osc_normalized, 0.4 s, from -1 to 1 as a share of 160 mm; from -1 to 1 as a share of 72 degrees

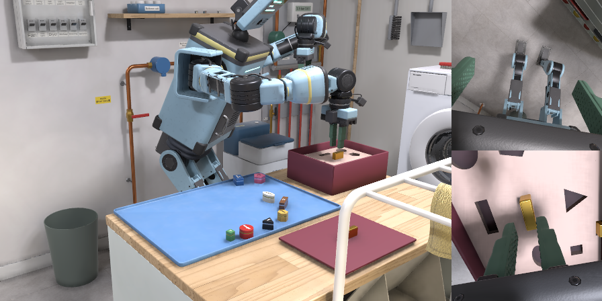R 559 -288 120, 0 1 -100, 85 -53 0, 22. L 342 129 272, 0 0 -100, 0 -100 0, 110. Base. Camera 792 -1782 535, -37 88 -29, 92 39 0

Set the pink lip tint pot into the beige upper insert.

[-0.446, -0.277, 0.028, -0.002, -0.002, 0.075, 0.24, 0.000, 0.000, 0.000, 0.000, 0.000, 0.000, -1.00, 0.000, 0.000, 0.000]
